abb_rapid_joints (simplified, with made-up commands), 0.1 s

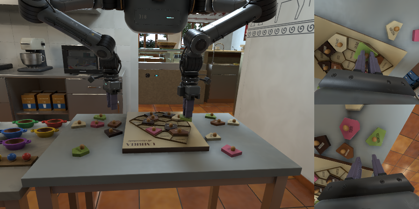R joints 72 48 -125 131 -57 -39 46, 213 -218 69, 0 0 -100, -88 -48 0, 33. L joints 80 24 -116 106 -63 -17 90, 368 107 85, 0 0 -100, 98 18 0, 14. Torso joints 667. Base. Camera 1106 -98 349, -95 10 -29, 10 99 3
T_ROB_R: MoveAbsJ [72.3,47.5,-125.3,130.7,-56.8,-39.3,46.1], v10, fine, tool0;
T_ROB_R: g_MoveTo 32.8;
T_ROB_L: MoveAbsJ [80.0,24.4,-116.2,106.0,-63.0,-16.8,90.2], v10, fine, tool0;
T_ROB_L: g_MoveTo 13.8;
Set_torso [667.5];
Set_base [0.0,0.0,0.0];

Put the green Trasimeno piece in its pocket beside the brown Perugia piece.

T_ROB_R: MoveAbsJ [68.8,58.8,-123.6,130.2,-52.0,-40.0,32.3], v500, fine, tool0;
T_ROB_L: MoveAbsJ [79.8,21.6,-116.5,100.4,-61.5,-14.5,84.0], v300, fine, tool0;
T_ROB_L: g_MoveTo 10.0;
